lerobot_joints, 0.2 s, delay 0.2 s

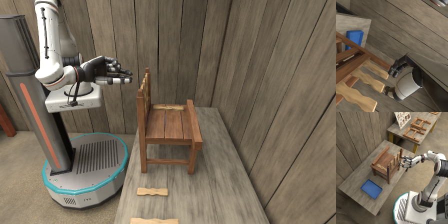R joints 88 11 124 -69 -128 -2, 342 -338 477, 98 -17 -13, 16 99 -5, 44, tips 22 34 176, 34 99 178, 9 99 178, -14 57 94, -30 55 85. Torso joints 426. Base. Camera 283 -1116 780, 27 80 -53, 95 -30 4
{"j1.pos": 88.3, "j2.pos": 11.1, "j3.pos": 123.9, "j4.pos": -68.7, "j5.pos": -127.7, "j6.pos": -1.7, "grip.pos": 32, "thumb_x.pos": 21.6, "thumb_y.pos": 34.2, "thumb_z.pos": 176.4, "index_x.pos": 33.8, "index_y.pos": 99.0, "index_z.pos": 178.0, "middle_x.pos": 9.2, "middle_y.pos": 99.2, "middle_z.pos": 177.7, "ring_x.pos": -14.0, "ring_y.pos": 57.1, "ring_z.pos": 93.6, "little_x.pos": -29.9, "little_y.pos": 55.3, "little_z.pos": 84.8, "t1.pos": 426.1, "forward.pos": 0.0, "left.pos": 0.0, "turn_left.pos": 0.0}

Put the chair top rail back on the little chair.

{"j1.pos": 81.6, "j2.pos": 5.7, "j3.pos": 110.8, "j4.pos": -76.5, "j5.pos": -125.1, "j6.pos": 28.6, "grip.pos": 32, "thumb_x.pos": 21.7, "thumb_y.pos": 34.1, "thumb_z.pos": 176.4, "index_x.pos": 33.8, "index_y.pos": 99.4, "index_z.pos": 177.4, "middle_x.pos": 9.2, "middle_y.pos": 99.3, "middle_z.pos": 177.7, "ring_x.pos": -14.0, "ring_y.pos": 57.1, "ring_z.pos": 93.8, "little_x.pos": -29.5, "little_y.pos": 55.3, "little_z.pos": 84.8, "t1.pos": 426.0, "forward.pos": 0.1, "left.pos": 0.2, "turn_left.pos": 0.0}
